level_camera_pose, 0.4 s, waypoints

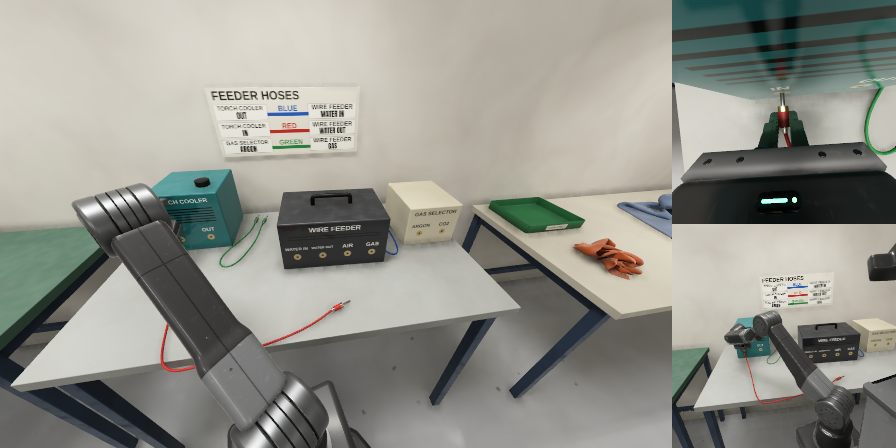R -602 531 664, -6 92 40, 99 0 16, 15. Base. Camera 600, 0 55 83, 100 0 0
R349633416494592540599500516015 B500500500

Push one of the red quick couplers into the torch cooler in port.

R349632421494591541599500515000
